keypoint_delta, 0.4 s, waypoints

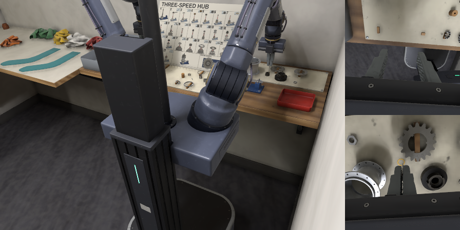R 417 601 1201, 6 99 10, 86 0 -51, 2. L -160 484 1242, 0 100 0, 86 0 -51, 50. Base. Camera 1501, -5 58 81, 100 9 0

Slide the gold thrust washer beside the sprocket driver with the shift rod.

R507501485503499498496499503 L500500500 B500500500
